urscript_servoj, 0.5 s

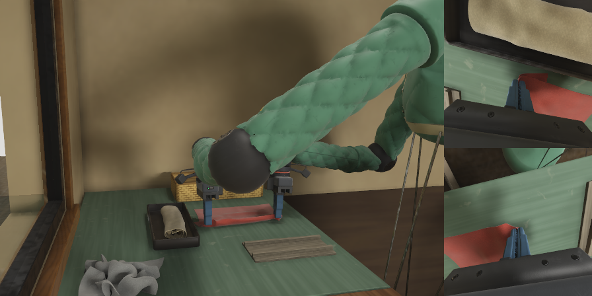R joints 19 27 -53 115 37 -96 23, 518 -12 22, -3 15 -99, -61 78 13, 2. L joints 48 35 -75 97 56 -91 -83, 687 140 22, -8 11 -99, 61 -78 -13, 3. Torso joints 824. Base. Camera 141 1219 467, 41 -89 -18, -91 -42 1
servoj([0.3261, 0.4680, -0.9328, 2.0138, 0.6466, -1.6769, 0.3963]) # right
rq_move(250) # right
servoj([0.8300, 0.6177, -1.3012, 1.6999, 0.9714, -1.5919, -1.4433]) # left
rq_move(249) # left
set_torso([0.824])
set_base([0.000, 0.000, 0.0000])

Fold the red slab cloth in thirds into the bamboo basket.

servoj([0.3268, 0.4672, -0.9327, 2.0141, 0.6479, -1.6798, 0.3973]) # right
rq_move(220) # right
servoj([0.8303, 0.6183, -1.3002, 1.7003, 0.9737, -1.5926, -1.4441]) # left
rq_move(221) # left
set_base([0.000, 0.000, -0.0003])
